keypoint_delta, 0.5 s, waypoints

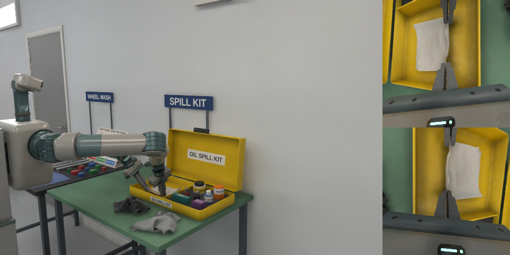R -170 668 1736, 7 90 44, 69 -36 62, 3. L -280 665 1836, 54 84 2, -50 34 -80, 4. Base. Camera 697, 0 16 99, 100 1 0

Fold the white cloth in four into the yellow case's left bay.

R498501500503498502497502497 L499501499500501500500501500 B500500500
